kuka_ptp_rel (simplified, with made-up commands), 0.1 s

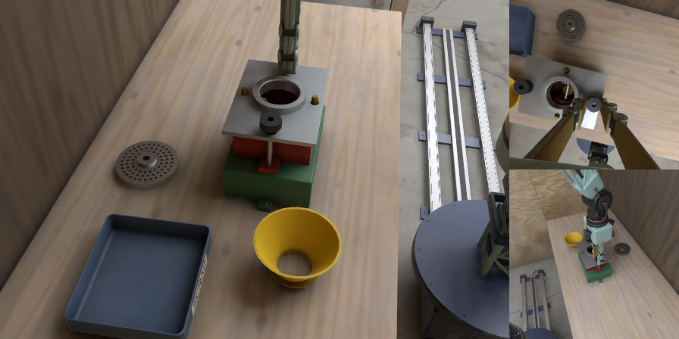R joints -17 30 120 0 30 -169, 639 188 1010, 0 0 -100, 10 -100 0, 34. Torso joints 164. Camera 543 1009 1555, 13 -69 -72, -98 -19 1

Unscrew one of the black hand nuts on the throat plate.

PTP_REL {A1 0.04, A2 0.03, A3 -0.05, A4 0.11, A5 0.08, A6 -0.32}
GRIP(43.9)
